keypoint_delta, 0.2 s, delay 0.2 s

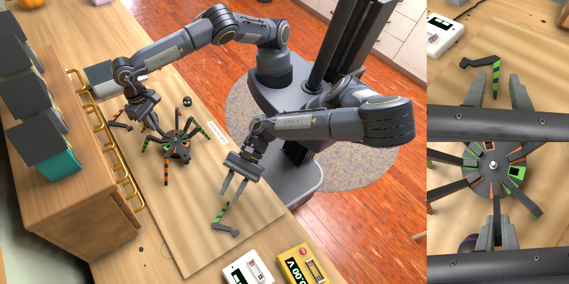R -204 734 587, 23 97 -12, -45 0 -89, 9. L 50 746 332, -46 57 -68, -83 0 56, 32. Base. Camera 821, 0 82 58, 100 0 0

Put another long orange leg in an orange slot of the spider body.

R500501501510500517491500480 L500500500 B500500500
